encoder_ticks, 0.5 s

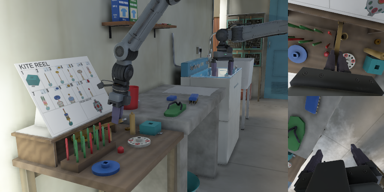R joints 9 -7 -40 76 -1 -87 41, 388 51 950, 0 0 -100, 0 -100 0, 94. L joints -9 56 -32 40 -26 3 -83, 166 709 822, 13 14 -98, 72 -70 -1, 13. Torso joints 689. Base. Camera -897 925 1147, 93 -30 -21, -31 -95 -3
2150,1964,1595,2911,2036,1053,2520,94,1941,2683,1680,2506,1751,2083,1099,13,689,0,0,2048

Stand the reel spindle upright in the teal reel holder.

2150,1964,1595,2911,2036,1053,2519,94,1951,2687,1649,2497,1764,2114,1044,0,689,0,0,2048
